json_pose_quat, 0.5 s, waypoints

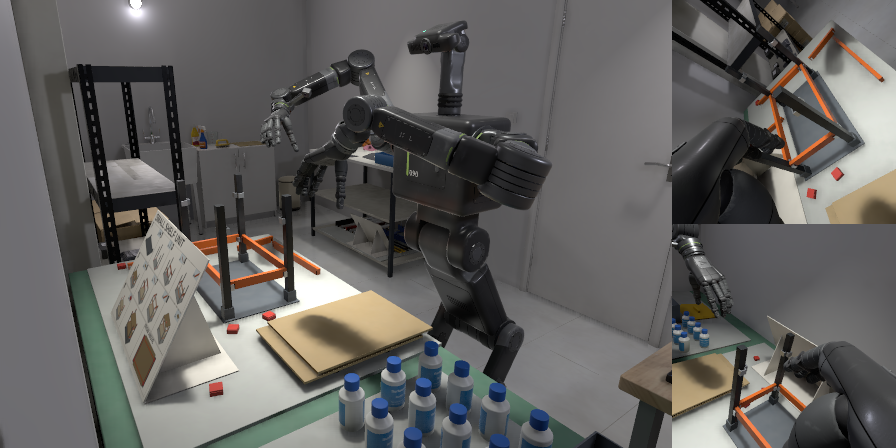R 299 -375 410, 0 54 -84, 82 48 31, 96, tips 16 -12 123, 21 104 125, 4 106 125, -13 107 122, -28 105 102. L 424 47 349, 19 -3 -98, -8 100 -5, 96, tips 15 12 123, 21 -103 125, 4 -106 125, -12 -107 122, -28 -103 103. Base. Camera 941 891 598, -52 -80 -30, -84 55 0
{"right": {"position": [0.299, -0.375, 0.410], "rotation": [0.130, -0.443, -0.851, -0.252], "gripper": 0.096, "thumb": [0.016, -0.012, 0.123], "index": [0.021, 0.104, 0.125], "middle": [0.004, 0.106, 0.125], "ring": [-0.013, 0.107, 0.122], "little": [-0.028, 0.105, 0.102]}, "left": {"position": [0.424, 0.047, 0.349], "rotation": [0.094, -0.044, 0.994, -0.020], "gripper": 0.096, "thumb": [0.015, 0.012, 0.123], "index": [0.021, -0.103, 0.125], "middle": [0.004, -0.106, 0.125], "ring": [-0.012, -0.107, 0.122], "little": [-0.028, -0.103, 0.103]}, "base": [0.000, 0.000, 0.000]}

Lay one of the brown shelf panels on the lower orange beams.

{"right": {"position": [0.295, -0.370, 0.409], "rotation": [0.136, -0.324, -0.876, -0.330], "thumb": [0.015, -0.012, 0.123], "index": [0.021, 0.106, 0.124], "middle": [0.004, 0.107, 0.125], "little": [-0.029, 0.104, 0.102]}, "left": {"position": [0.433, 0.049, 0.354], "rotation": [0.227, -0.065, 0.970, -0.055], "thumb": [0.015, 0.013, 0.122], "index": [0.021, -0.106, 0.124], "ring": [-0.012, -0.106, 0.122], "little": [-0.028, -0.104, 0.102]}}
